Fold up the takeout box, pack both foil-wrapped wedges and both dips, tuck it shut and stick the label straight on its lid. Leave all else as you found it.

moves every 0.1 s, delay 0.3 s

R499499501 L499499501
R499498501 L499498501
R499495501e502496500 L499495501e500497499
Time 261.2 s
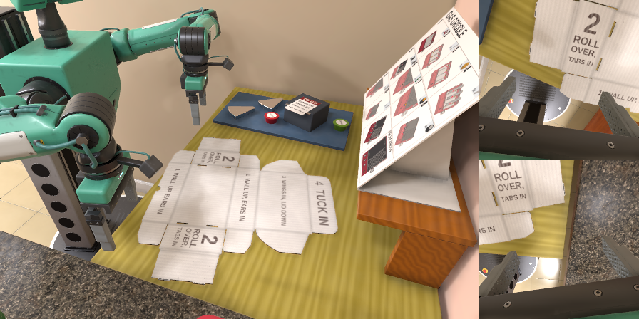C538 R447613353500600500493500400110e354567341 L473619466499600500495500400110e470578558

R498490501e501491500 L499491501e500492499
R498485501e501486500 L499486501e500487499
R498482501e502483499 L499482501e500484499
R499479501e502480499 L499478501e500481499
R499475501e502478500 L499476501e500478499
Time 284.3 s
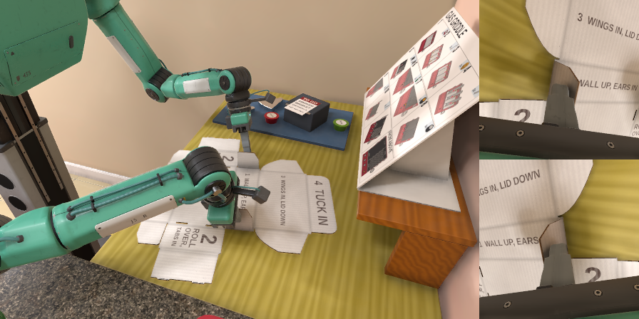C538 R501640379524592531490534406000e401598327 L508642441517592465490466406000e431619518

R501515511496500500500e507502508 L498515489504500499500
R500511507496500500500 L499511494504500499500
R499505504496500501500 L499505497504500500500
R498495501496499505500 L498495500504501504500
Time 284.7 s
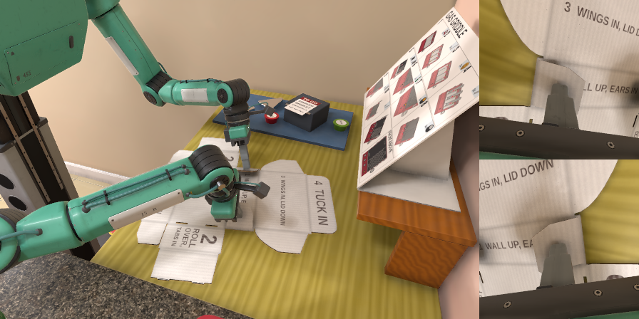C538 R502646387524593529490532406000e404601333 L507648434518593467490468406000e431620512

R496486500497498509500 L496486502505502508500
R491478497497497513500 L492478506507503512500
R483477494495496515500 L485477510508504513500
R469485487494498511500 L472486520507503509500
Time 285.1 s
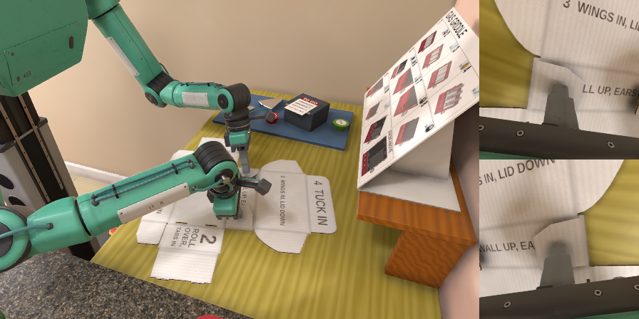C538 R502647388519595524490526404000e407600335 L507648433514595473490474404000e433619509

R455496481494499505500 L461496530506501504500
R447502478495500502500 L454502535506500501500
R447503477495500501500 L453503535506500499500
R449504477494500501500 L454505534506500499500e472506534
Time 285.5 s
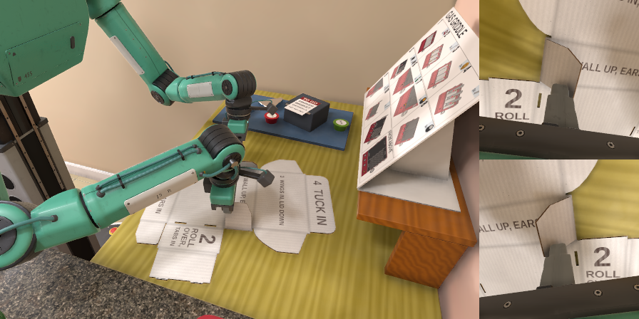C538 R493640384502598517489517402000e411596333 L499642439499598483490483402000e438616508

R450505477494500501500 L456506534506500500500e482497544
R450506478494500501500 L457507534506500500500e492489553
R451509479495500501500 L457509533506500500500e488489548
R456514483495500501500 L461515529505500500500e479494535
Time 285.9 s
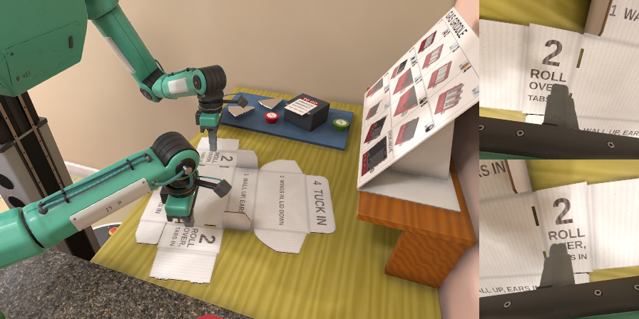C538 R471642374501600509490509401000e395597321 L480643452500600491490491401000e425621522

R465517487496500501500 L468519521504500500500e477498524
R478519493 L480519512
R491516498499500500500 L491516505
R498510500 L498510501
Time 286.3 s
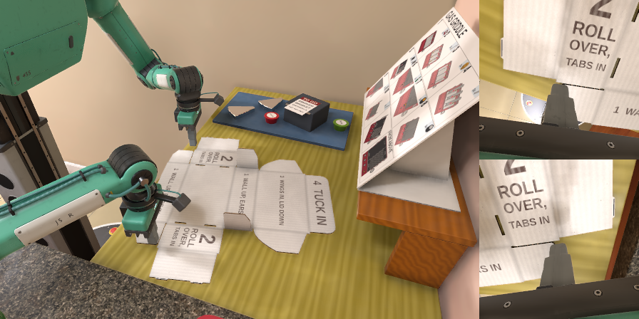C538 R452647366500600502490502401000e378594311 L463648465501600499489499401000e418617541

hold
hold
R497500505 L497501498
R496499509 L495499497
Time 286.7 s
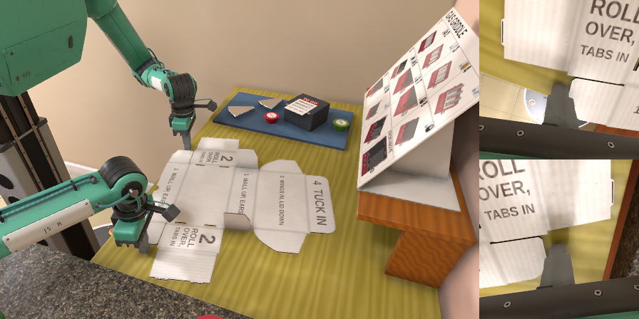C538 R448652365500600500489500401000e373595310 L459653467500600500489500401000e413617545

R496497509 L494497496500500500500
R497494505 L497494498
R499490503 L499490498
R500488503 L499488498
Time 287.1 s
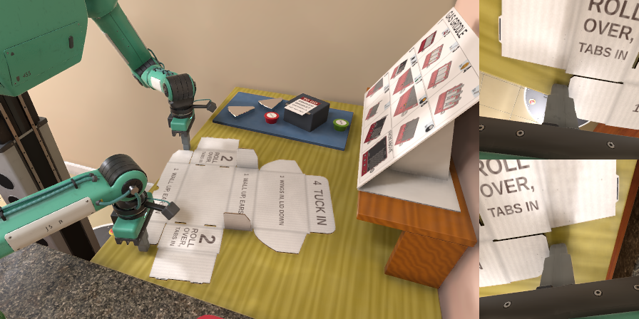C538 R447652367500600500489500401000e373595310 L458653466500600500489501401000e413617545

R500485505501500500500 L499485496498500500500
R500483507502500500500 L499484495497500500500
R501482510503500499500 L499482492497500500500e511498497
R501484510503499499500 L498484491497500500500e512498496
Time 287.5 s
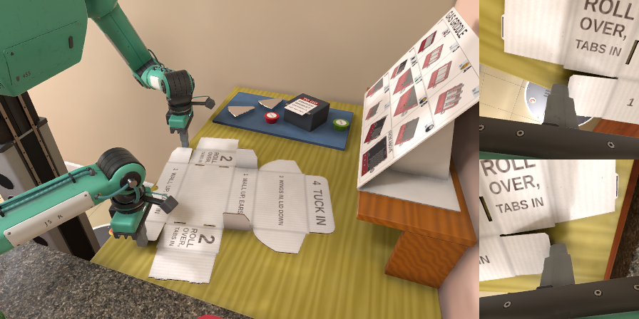C538 R447648367500600500489500401000e373595310 L458649466500600501490501401000e414618544

R500489504 L499489497e507498500
R499498496502500500500 L500499505
R498516490502501498500e488495494 L501516511498500498500
R498531489502500495500 L501530511497500496500
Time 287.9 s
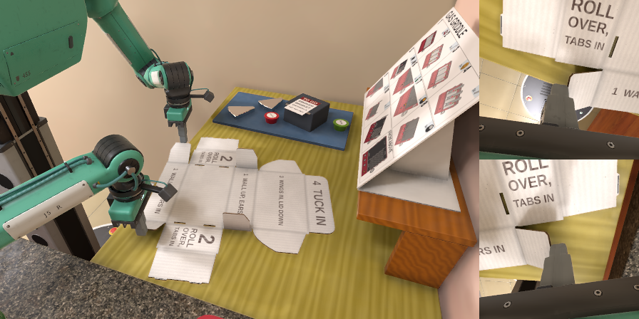C538 R447642370501600503490503401000e375594310 L457643463500600497490498401000e417617542

R498523497504500495500 L499522505494500496500
R499505505507500495500 L498505497491499497500
R501490508510501494500 L499491493489499497500
R501485509511501493500 L499485492488499496500
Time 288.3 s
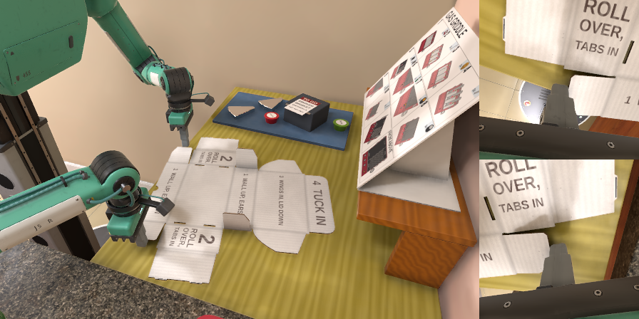C538 R446650366504600506490506401000e371593308 L458650466503600494489495401000e413615548

R501483512512501492500 L498483488486499495500
R500483516513502491500 L497483485486498494500
R501485522511502492500 L496485479488498494500
R502487525507501494500 L496487475492498495500
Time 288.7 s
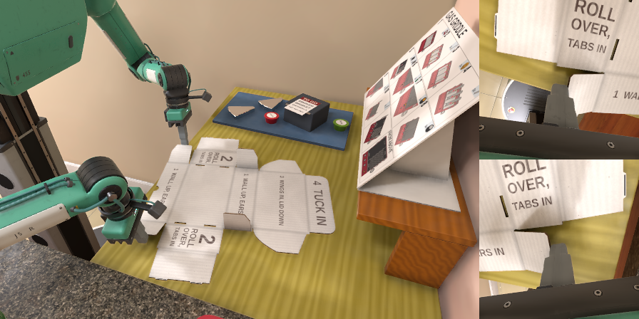C538 R447646369513597519490521403000e364591306 L458647464509597479490480403000e408614553

R503490526503501496500 L497490474496499497500
R502495526 L497495475
R502501526 L497501476
R502506525 L496506477
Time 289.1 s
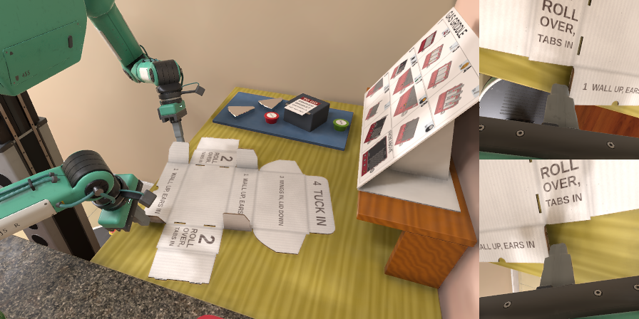C538 R448640378523592531490534407000e360591306 L457641455517592465491467406000e403615552

R502510524 L496510478
R501513520 L497513481
R500515515498500500500 L498515486502500499500
R500515512496500500500 L498515490503500499500
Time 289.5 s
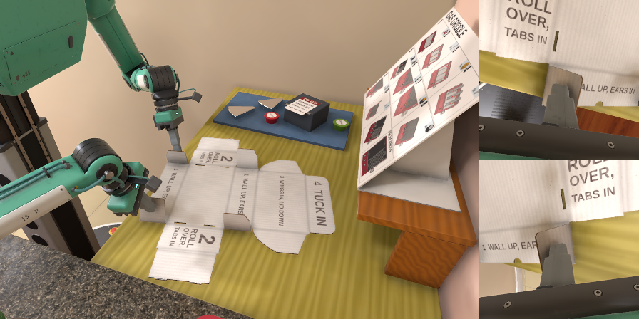C538 R449641388524592531490534407000e364598312 L456642445517592465490466406000e404620542

R500511508495500500500 L498511494504500500500
R500505504495500500500 L499505497505500499500
R498494502495501497500 L500494500505499496500
R496483500494502492500 L501483502504498493500
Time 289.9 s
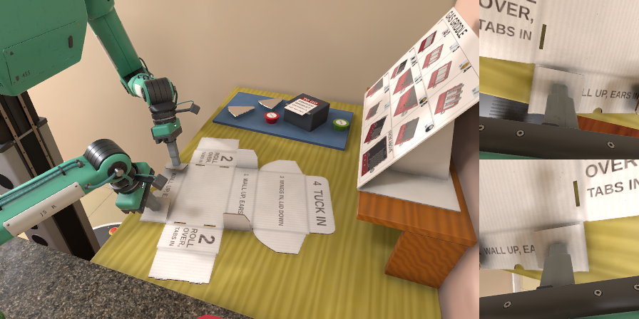C538 R449648394524593528490531405000e366603318 L455649439518593468490469405000e404622536

R493475499492503488500 L502472504504498489500
R492471497491503486500 L504466505506497486500
R490473494491503484500 L511466508507497485500
R489479491490503483500 L518468511508498485500e523497495
